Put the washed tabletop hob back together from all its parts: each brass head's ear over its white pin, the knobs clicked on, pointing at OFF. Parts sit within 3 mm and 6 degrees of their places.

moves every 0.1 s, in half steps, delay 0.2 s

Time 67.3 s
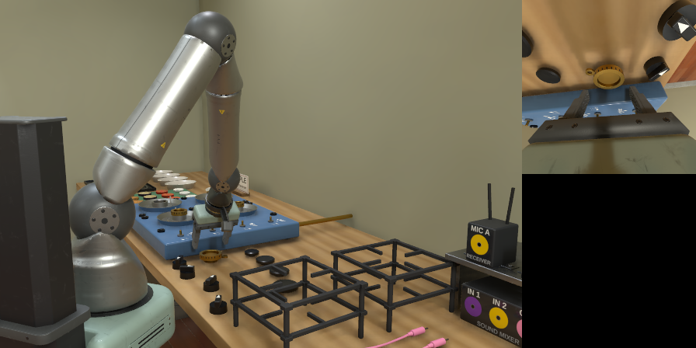C510 R462608568478586547409500458074e474481492

R502500500500498500500
hold
hold
R498514500
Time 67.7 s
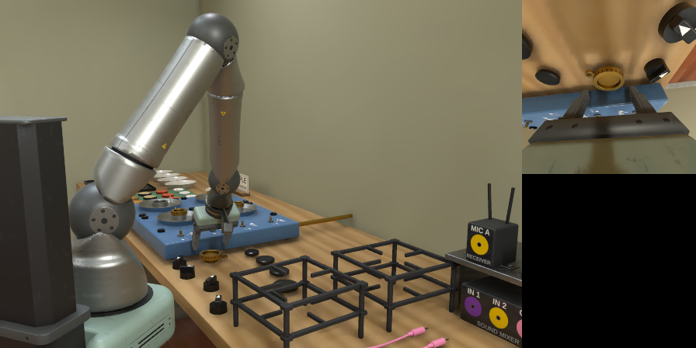C510 R462608568478586547409500458074e475481492

R498526500
R500530500
R500528500
R500520500
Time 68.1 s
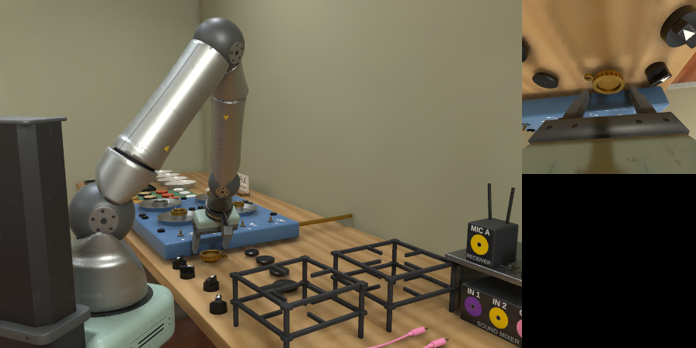C510 R462611568478586547410500457074e478484492

R500510500
R500504500
R500502500
hold
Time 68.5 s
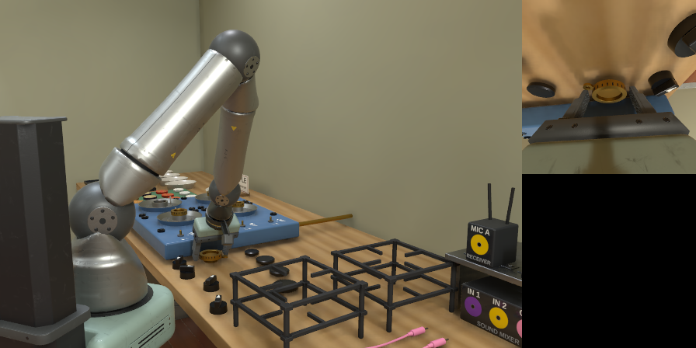C510 R462615568478586547410500457074e485489492

R500500500500500500475
R500500500
hold
hold
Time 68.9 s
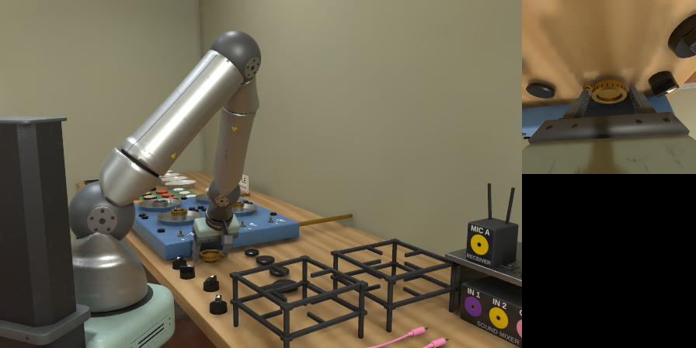C510 R462615568478586547410500457072e485489492

hold
hold
R500476500
R500450500
R494422504
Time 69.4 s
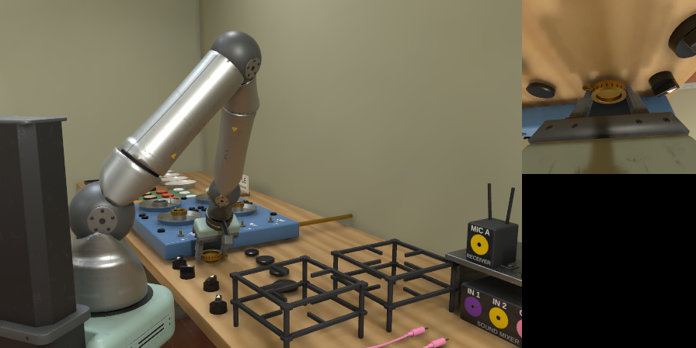C510 R462615568478586547410500457059e485490492

R491406515500498500500
R474420546500492498500
R456446580500486500500
R446468603500484500500
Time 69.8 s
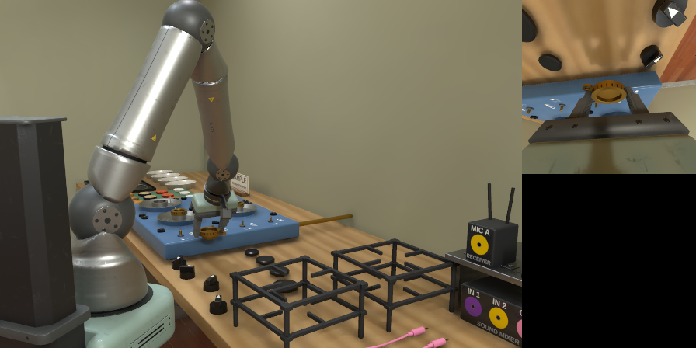C510 R459596573477586546411500455059e459474493

R441480607500482500500
R439486607502482500500
R441486609502484500500
R439484607500484500500
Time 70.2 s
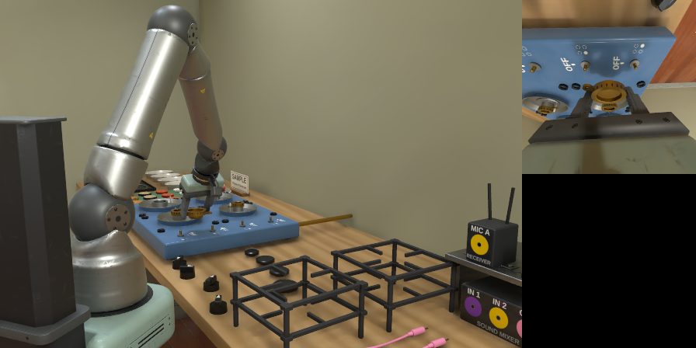C510 R448591593471586542417500444059e454476503

R439486607500482500500
R441486607502482502500
R441486607502482502500
R439484607502482500500e480560574
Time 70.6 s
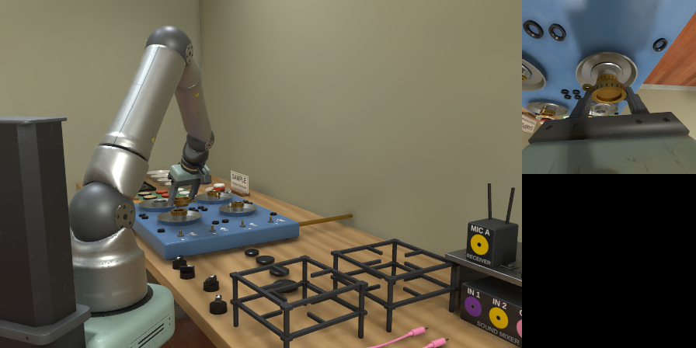C510 R434588618466586538425499434059e449484520

R441484609502484500500
R443484609502484500500
R443488605502484500500
R448502595502484502500
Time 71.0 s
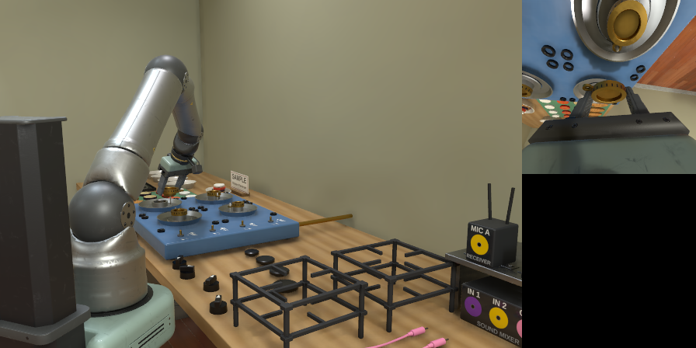C510 R421585642461586533435499424059e444497537

R457520582502488502500
R471534557502492500500
R486542529
R499530510
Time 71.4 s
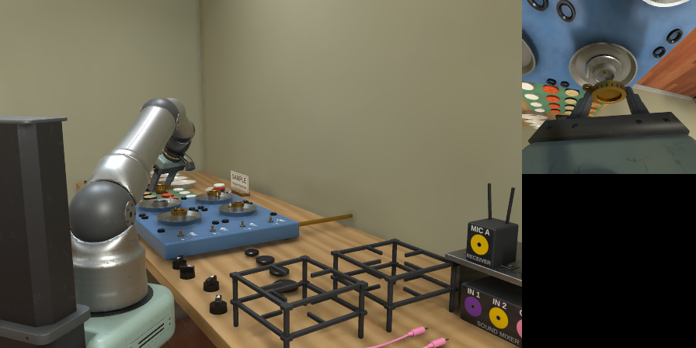C510 R409590662457586527445499417059e434527556

R500512502502500502500
R500498500
hold
hold
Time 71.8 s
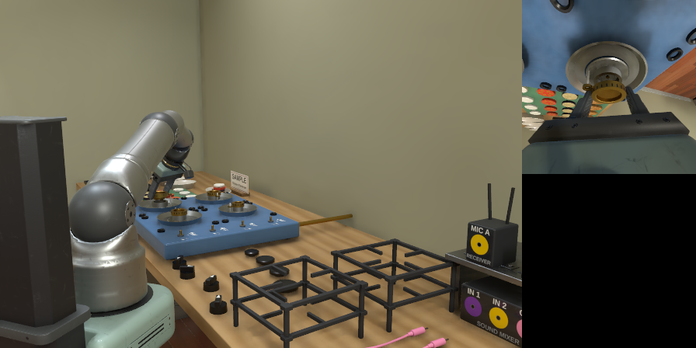C510 R408594663457586528445500417059e434530557

hold
R502500500502498502500
R502504498502498504500
R502512498
R502518500
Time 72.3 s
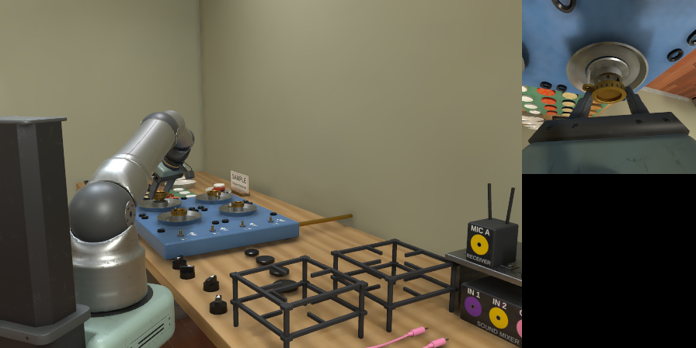C510 R409595663456585529446500416059e434530557

R500518500
R500514500
hold
hold
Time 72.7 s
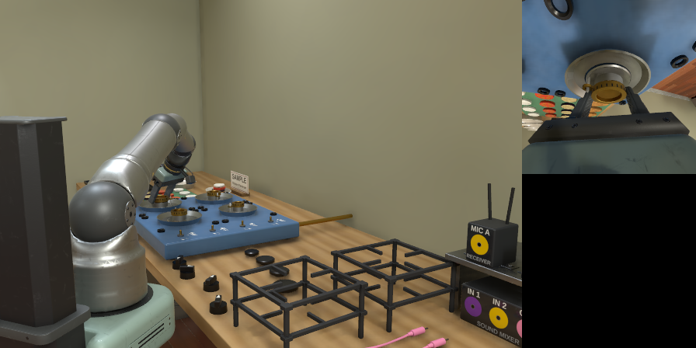C510 R409598663455585529446500416059e435531557

hold
R500502500500500500512
hold
hold
hold
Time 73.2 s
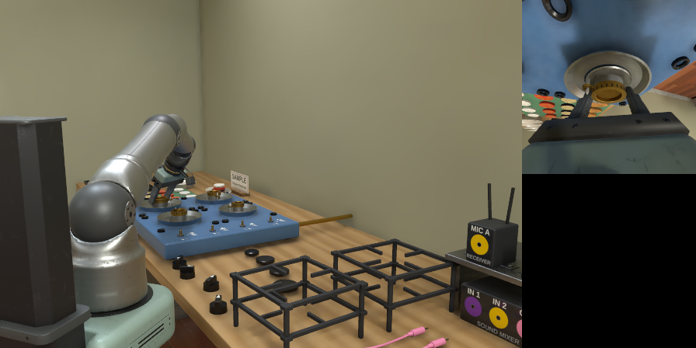C510 R409599663455585529446500416071e435532557

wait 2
R500474500
R505448494500500502500
R524434472502498502500
R546436446502498504500
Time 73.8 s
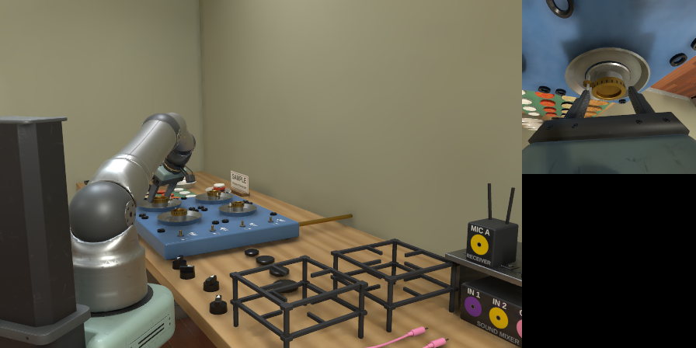C510 R409595663455585529446500416071e435531557

R566454424504496506500
R577482411504494506493
R582502405502494506500
R582510405502494506500
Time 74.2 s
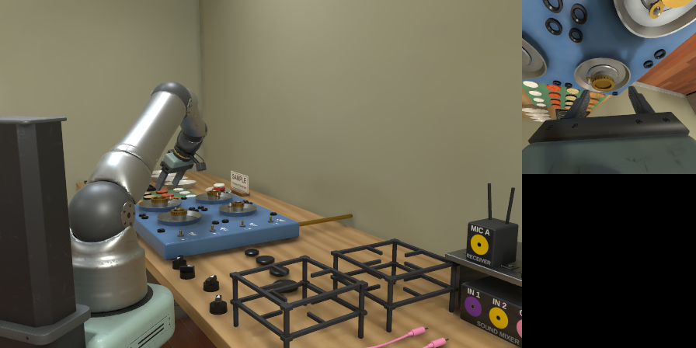C510 R421584650452582530447501415066e444512547

R582514405503494508500e573464436
R582516405503494508500e573472436
R584514405502494506500
R583514407502494506500
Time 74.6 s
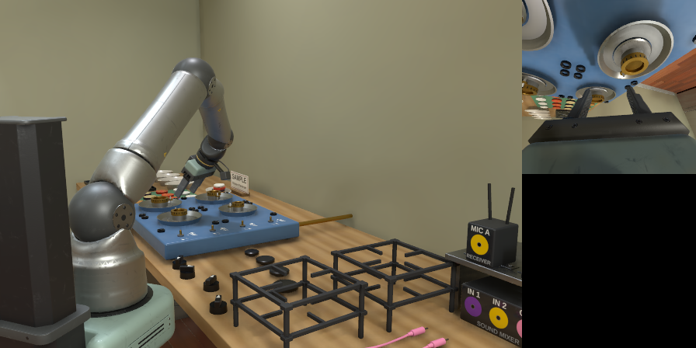C510 R439586628446579531451500413064e460499532

R582516405503494508500
R582516405503494508500
R580514405503494508500
R581516407501494508500
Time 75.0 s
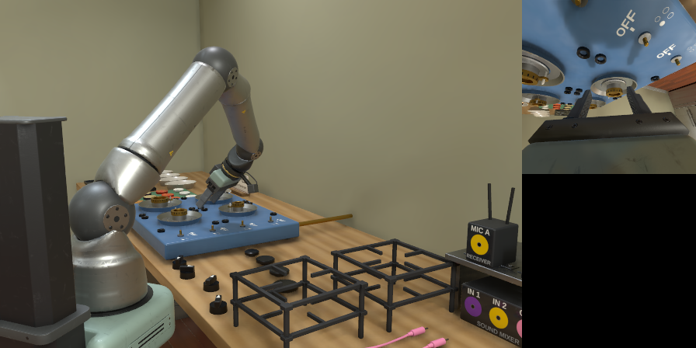C510 R458589607441575531454501411064e473495518

R583516407500494506500
R583516407502494506500e546508444
R580518405503494508500
R583524407503496508500
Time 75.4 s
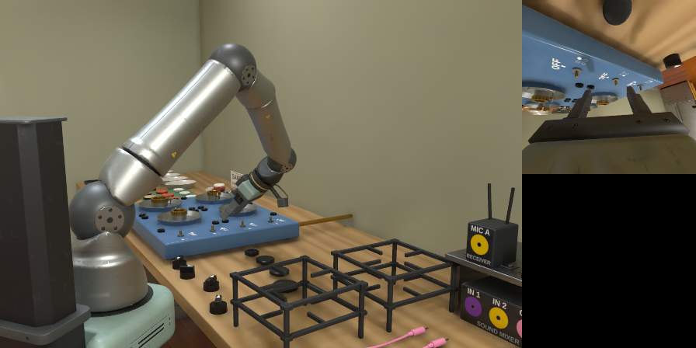C510 R476592586436571530458500409064e483494506

R577536411502496506500
R568550420500494506500
R546554446500496504500
R522548474
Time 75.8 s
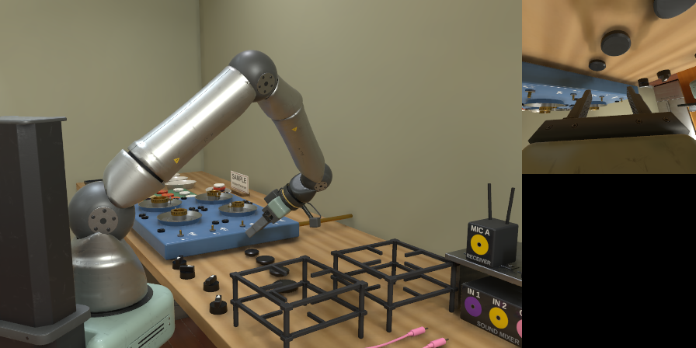C510 R493599566431567529461500408064e493498495

R507528491
R502510498
hold
hold
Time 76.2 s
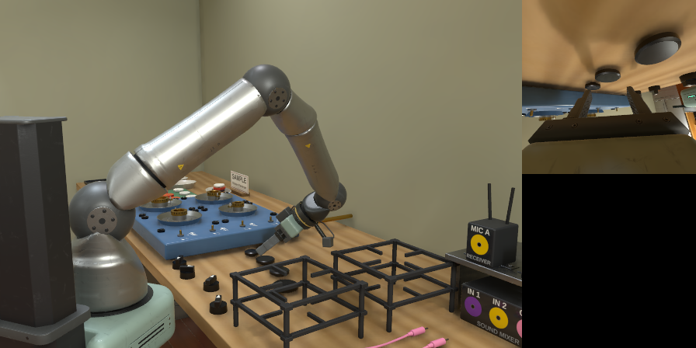C510 R498608560430566528462500407064e499505493

hold
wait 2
R500510502500500502500
R500522502
R500526502
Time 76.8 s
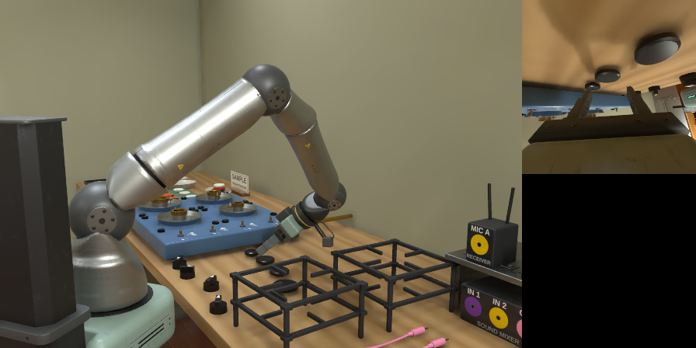C510 R498608560430566528462500407064e499505493

R500524500
R500518500
R500510500
hold
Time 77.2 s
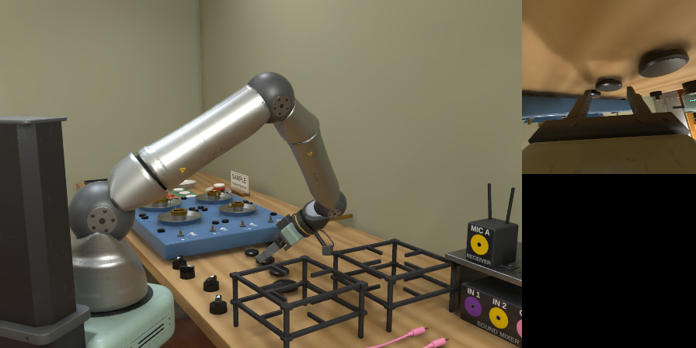C510 R498613560430565528463500407064e501509494

hold
R500500500500500500475
hold
hold
hold
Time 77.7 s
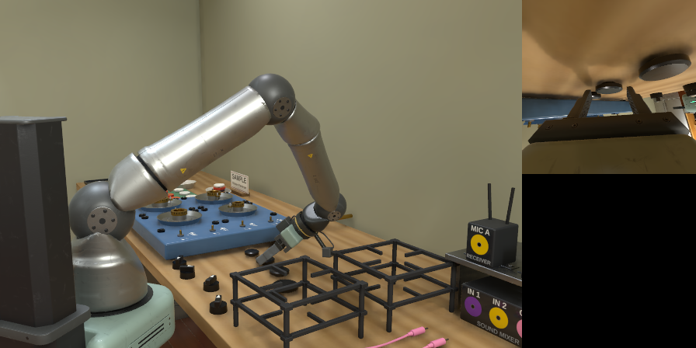C510 R498614560430565528462500407058e502509495

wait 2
R500474502
R497444510500502500500
R485420537500508500500e469454493
R476412570500516500500
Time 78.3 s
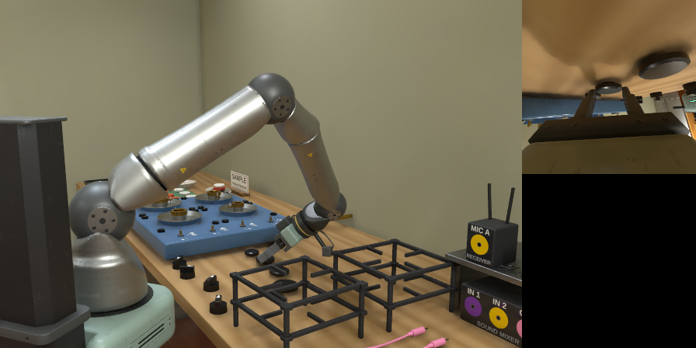C510 R498612561430565528462500407048e501508494

R466428597500522500500
R457452616502528500500
R456472624502530502500
R456482624500530502500
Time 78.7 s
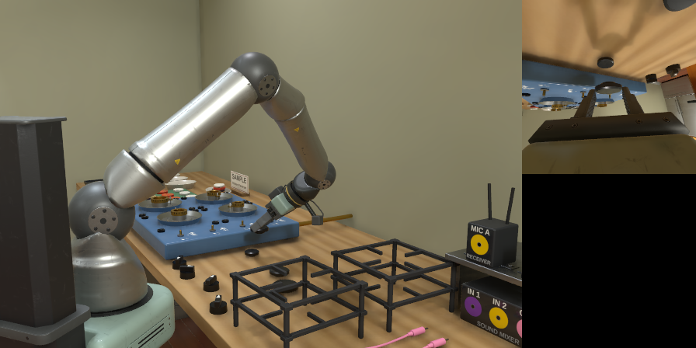C510 R493594575434566536452500412048e493499496

R456488628500530500500
R456490628502532498500
R458490628502532500500
R458492626500532500500
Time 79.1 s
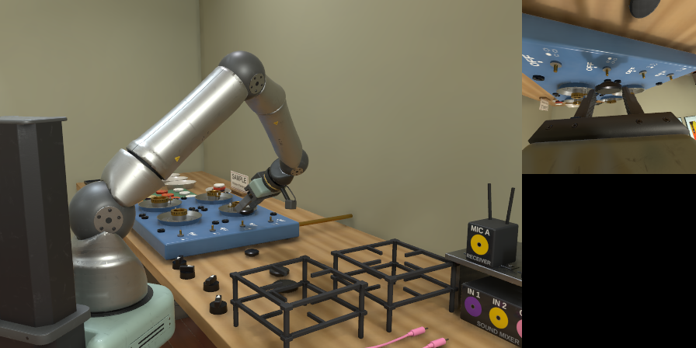C510 R483590603443565550434499425048e486498507

R458492626500530500500
R456490626502530500500
R458492628502532498500
R458492628500532498500
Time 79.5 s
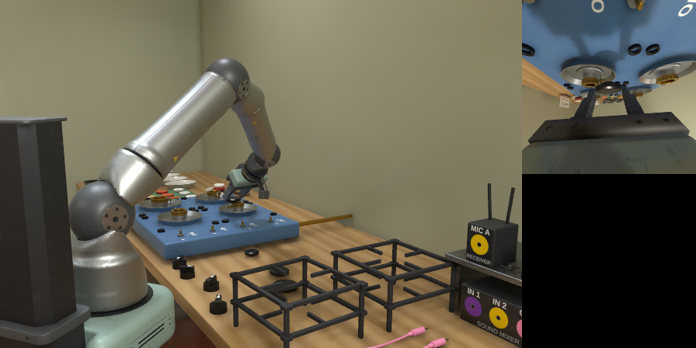C510 R473587631456565561418499442048e478501521

R460492626500532500500
R460494626502532500500
R460500626502532498500
R462506620502530498500
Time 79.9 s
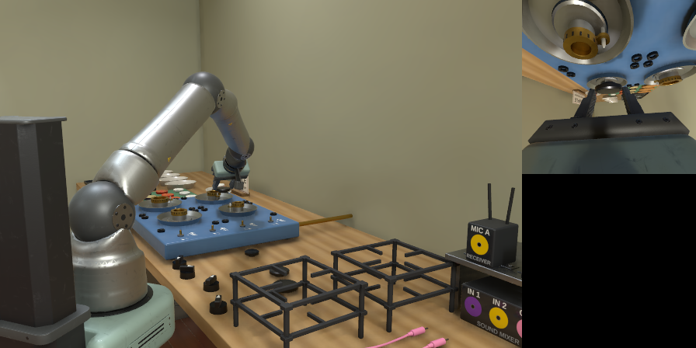C510 R464586659472566570407499463048e462508538

R467518591502522500500
R481526556502514498500
R494518527
hold
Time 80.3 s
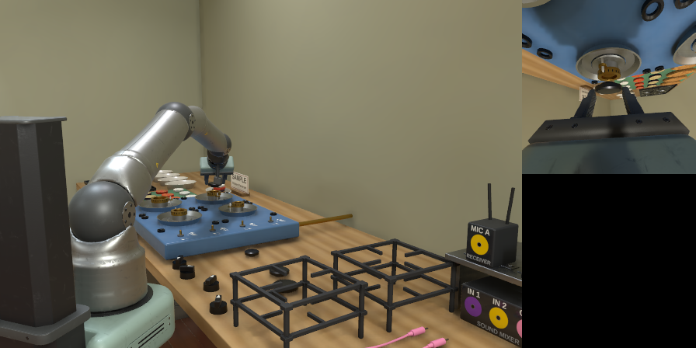C510 R455587683486566574401499483048e443526554

hold
hold
hold
hold
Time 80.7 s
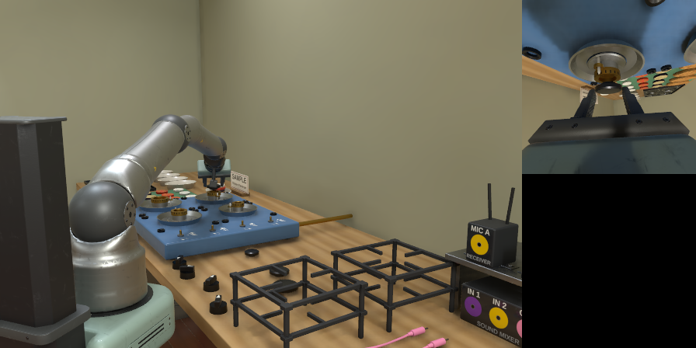C510 R454590687489565575401500486048e441532556

R500508498
R500514498498500502500
R500514500
R502512500500500500500
R500512498
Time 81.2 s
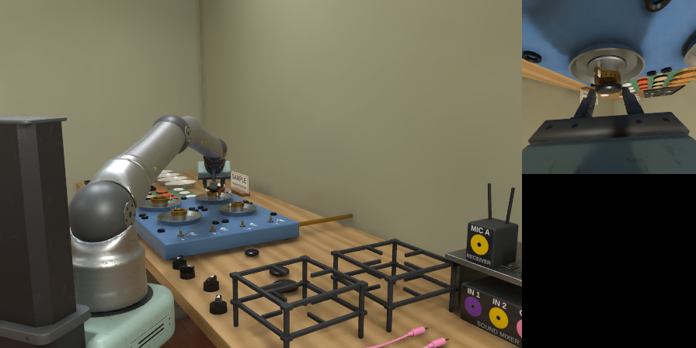C510 R454591687489566575401499486048e441533557

R500510500
hold
R500504500
hold
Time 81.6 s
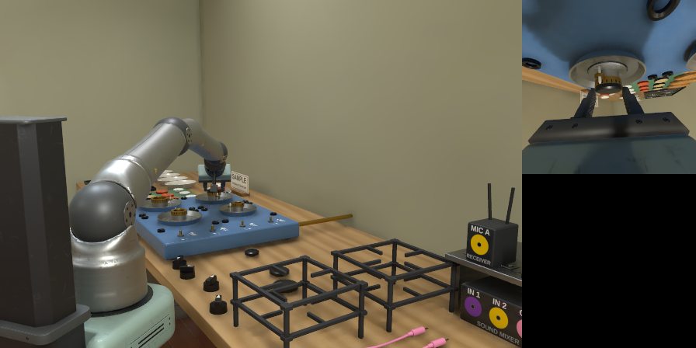C510 R455593687489566575401499486048e442534557

hold
R500500500
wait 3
R500500500500500500513
hold
hold
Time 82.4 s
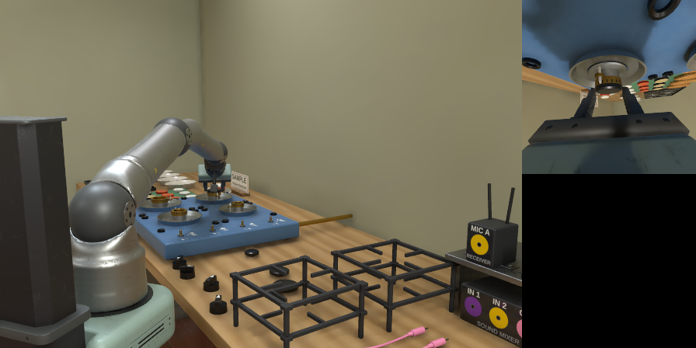C510 R455593687489566575401499486054e442534557

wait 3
R502480496
R505462484496498498500
R516460447488490497500
R524474408482484498500
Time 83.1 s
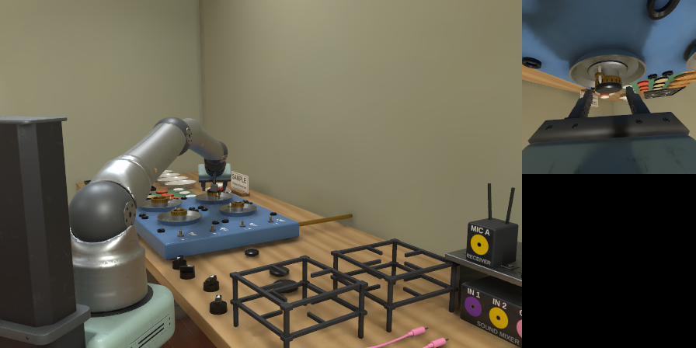C510 R455592686489566575401499486061e442532557

R534488383478480496500
R536502375473478494512
R538514372473478492500
R537516370473478492500
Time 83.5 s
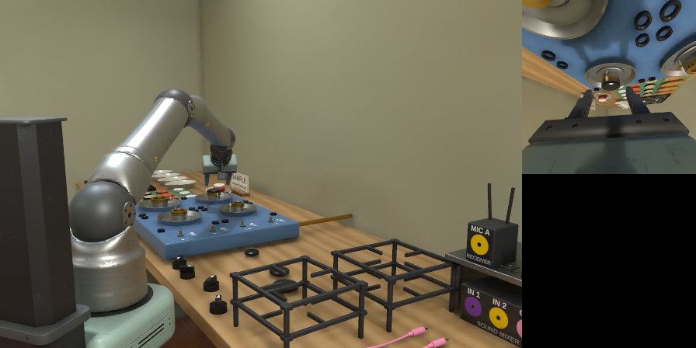C510 R460586668484574565403500475061e446514548

R539518370475478490500
R542518372475476490500
R542518372475476488500
R542518372475478486500
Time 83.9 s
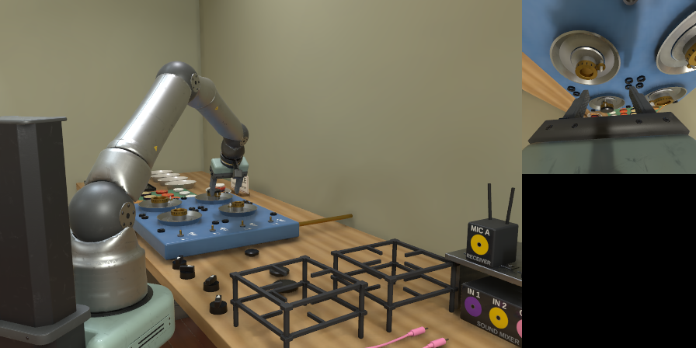C510 R468589640480586547408500460073e450499537

R539516370475478486500
R543516370477478486500
R544516372479478486500
R544514372479478484500
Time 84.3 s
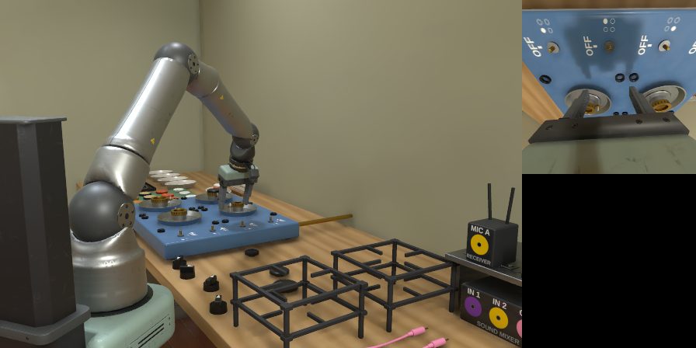C510 R477592612482595527417500444073e451490527

R544514372478478482500
R546516372478478482500
R546514374480478482500
R546514374482478479500
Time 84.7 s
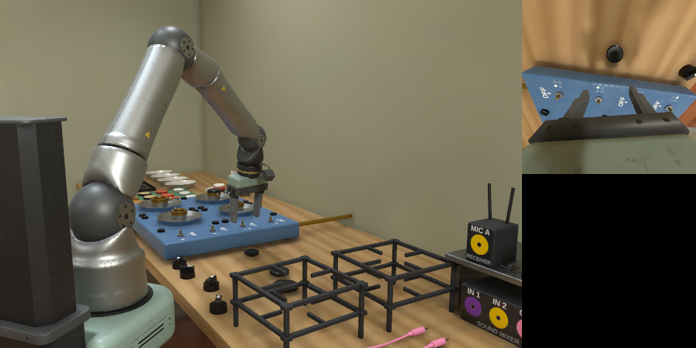C510 R486595584491599510427500431073e450483519

R546514374482478479500
R546512376482478477500
R548512376484478477500
R546516376486476477500
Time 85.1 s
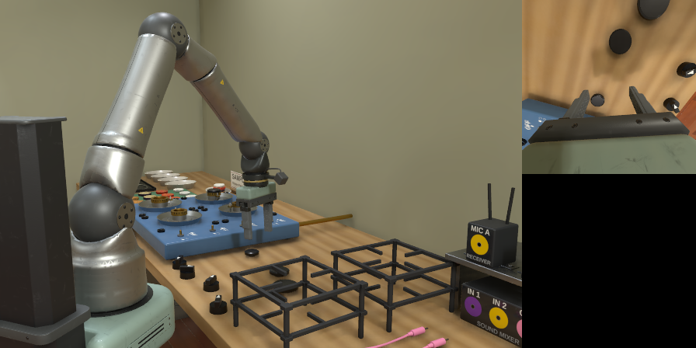C510 R496598556505600496440500420073e447477511

R546522380486478477500
R543526388488480479500
R531532417491484483500
R518534450495492488500
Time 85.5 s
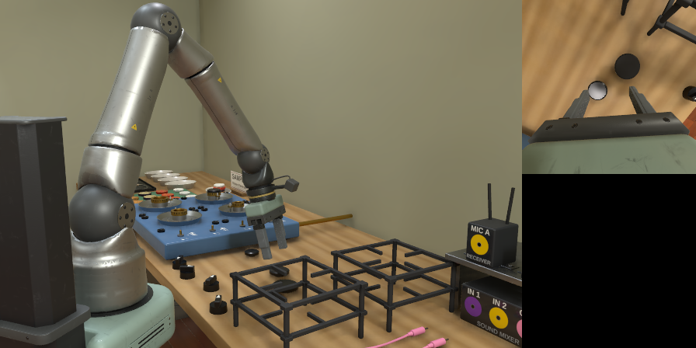C510 R506602528524596488455500411073e445474505

R508522479498496494500
hold
hold
hold
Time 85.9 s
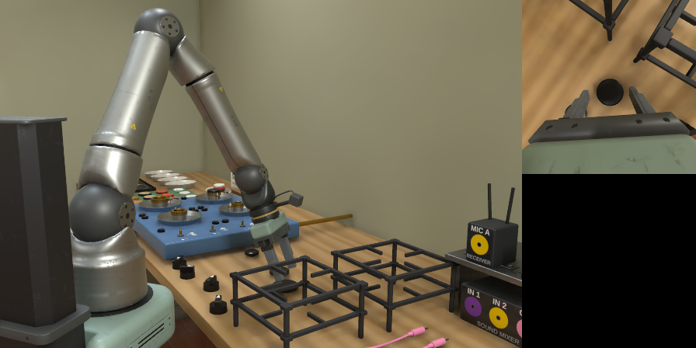C510 R511608516533593487463500407073e446476510

hold
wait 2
R498512500
R498524500
R500528500
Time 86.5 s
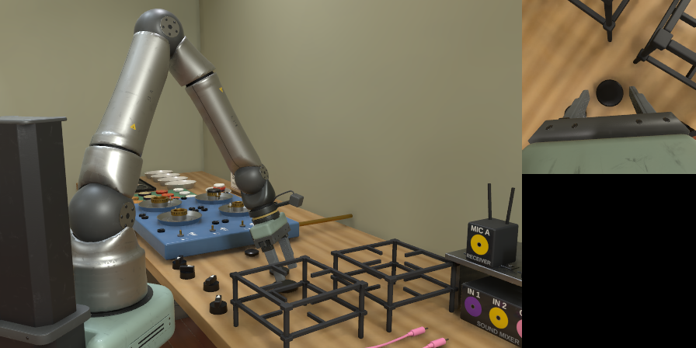C510 R511608516533593487463500407073e446477510

R500526500
R500518500
R500508500
hold
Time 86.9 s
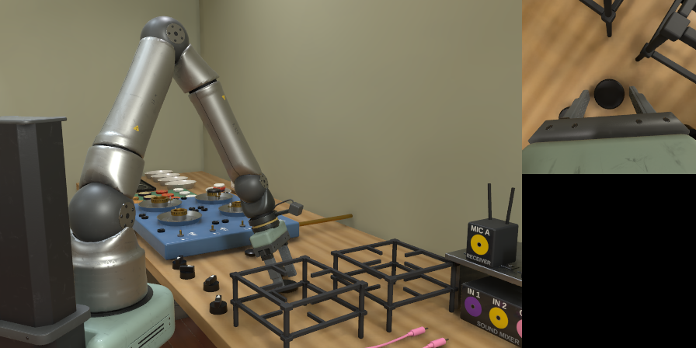C510 R511614516533593487463500407073e448480515

R500502500
R500502500500502502476
R500500500
R500498500500500500500
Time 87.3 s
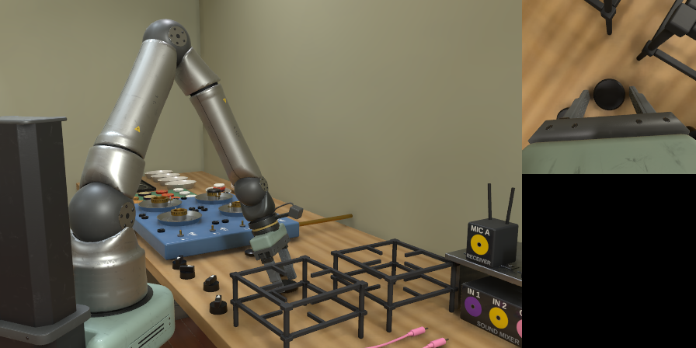C510 R511615516533593487463500407073e449481516

hold
hold
hold
R491482515500494500500
